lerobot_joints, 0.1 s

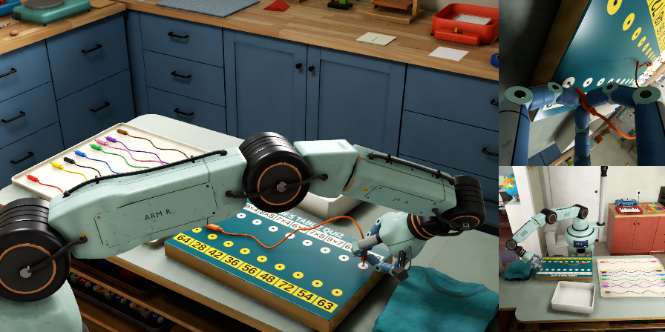R joints 42 67 41 38 97 -136, 496 -297 869, 3 69 -73, 5 73 69, 12, tips 0 -13 131, 12 7 131, -12 8 130. Torso joints 249. Base. Camera -496 -724 1669, 71 50 -49, 57 -82 -2
{"j1.pos": 42.1, "j2.pos": 67.0, "j3.pos": 40.6, "j4.pos": 37.7, "j5.pos": 96.9, "j6.pos": -136.0, "grip.pos": 8, "thumb_x.pos": 0.0, "thumb_y.pos": -12.8, "thumb_z.pos": 131.3, "index_x.pos": 12.1, "index_y.pos": 7.5, "index_z.pos": 130.5, "middle_x.pos": -12.1, "middle_y.pos": 7.5, "middle_z.pos": 130.4, "t1.pos": 248.6, "forward.pos": 0.0, "left.pos": 0.0, "turn_left.pos": 0.0}

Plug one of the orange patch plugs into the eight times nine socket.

{"j1.pos": 42.0, "j2.pos": 67.3, "j3.pos": 40.3, "j4.pos": 37.8, "j5.pos": 96.8, "j6.pos": -135.9, "grip.pos": 0, "thumb_x.pos": 0.0, "thumb_y.pos": -12.7, "thumb_z.pos": 131.5, "index_x.pos": 1.1, "index_y.pos": 5.5, "index_z.pos": 123.5, "middle_x.pos": -0.1, "middle_y.pos": 5.5, "middle_z.pos": 122.4, "t1.pos": 248.6, "forward.pos": 0.0, "left.pos": 0.2, "turn_left.pos": 0.0}
